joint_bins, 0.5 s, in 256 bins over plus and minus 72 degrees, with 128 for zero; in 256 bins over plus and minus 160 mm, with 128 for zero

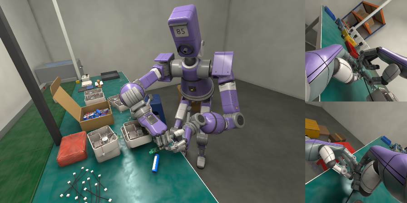R joints 119 17 -59 60 90 -70 -28, 682 12 61, -1 14 -99, 42 90 12, 0, tips 17 37 106, 18 59 108, 6 43 74, -10 40 66. L joints 65 19 -36 107 -21 -37 135, 670 17 58, 62 -78 -2, -78 -62 -2, 8, tips 14 -43 123, 15 -77 126, 4 -55 124, -10 -40 66. Torso joints 197. Camera 1087 201 479, -79 -42 -45, -42 90 -9

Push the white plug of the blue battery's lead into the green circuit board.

128 128 128 129 128 128 129 1 128 128 128 128 128 128 128 128 128 128 128 128 128 128 128 128 128 128 128 0 128 128 128 128 128 128 128 128 128 128 128 128 128
